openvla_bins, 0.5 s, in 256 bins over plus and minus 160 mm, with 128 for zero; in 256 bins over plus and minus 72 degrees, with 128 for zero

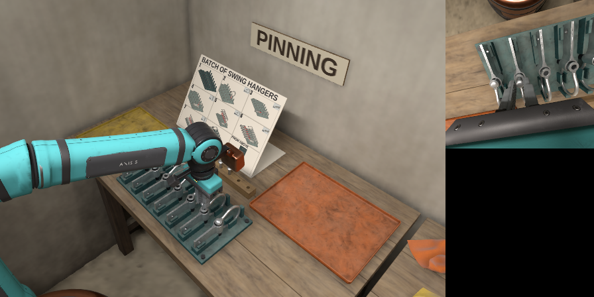R -56 152 1026, -2 74 67, -69 -49 53, 16. Base. Camera 900, 0 -75 -66

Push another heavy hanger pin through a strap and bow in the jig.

128 137 136 128 128 128 1 128 128 128
